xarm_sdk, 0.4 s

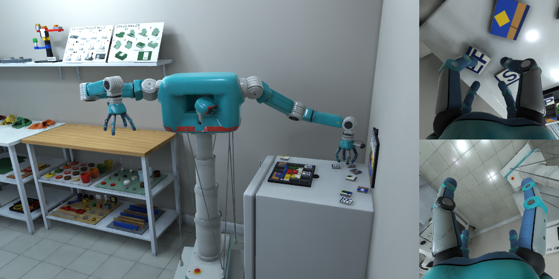R 335 -349 334, 0 0 -100, 0 100 0, 126, tips 0 -73 123, 72 0 123, 0 72 123, -72 0 123. L -27 793 39, 2 -1 -100, 100 0 2, 55, tips 0 34 123, 35 0 123, 0 -35 123, -34 0 123. Base. Camera 1764 307 756, -94 -15 -31, -14 99 -4
right.set_servo_cartesian([334.6, -349.2, 333.6, 179.9, -0.1, -180.0])
right.set_gripper_position(850)
right.move_thumb(0.0, -72.6, 123.2)
right.move_index(72.4, 0.0, 123.3)
right.move_middle(0.0, 72.4, 123.3)
right.move_ring(-72.4, 0.0, 123.3)
left.set_servo_cartesian([-26.9, 793.4, 39.1, 178.8, 0.5, 90.1])
left.set_gripper_position(374)
left.move_thumb(0.0, 34.3, 122.8)
left.move_index(34.6, 0.0, 123.0)
left.move_middle(0.0, -34.6, 123.1)
left.move_ring(-34.3, 0.0, 123.1)
base.move(0.0, 0.0, 0.0)

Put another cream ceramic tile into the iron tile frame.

right.set_servo_cartesian([334.5, -349.4, 333.9, 180.0, 0.0, -180.0])
right.move_index(72.3, 0.0, 123.3)
right.move_ring(-72.3, 0.0, 123.3)
left.set_servo_cartesian([-35.2, 820.3, 35.7, 179.5, 0.2, 100.8])
left.set_gripper_position(372)
left.move_thumb(0.0, 33.7, 122.7)
left.move_index(35.0, 0.0, 122.9)
left.move_middle(0.0, -34.1, 123.0)
left.move_ring(-34.4, 0.0, 123.0)
